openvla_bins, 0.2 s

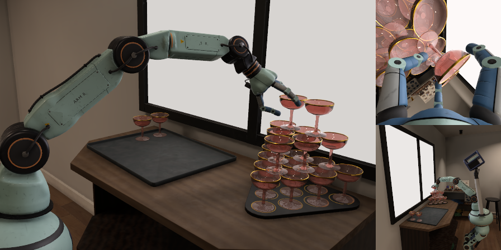R 321 -64 1252, 69 70 18, 72 -66 -22, 95, tips 0 -32 147, 58 33 147, -58 33 147. Base. Camera 581, 2 -96 -28

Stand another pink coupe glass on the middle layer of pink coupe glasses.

115 118 126 128 128 128 170 128 128 128 128 128 128 128 128 128 128 128 128
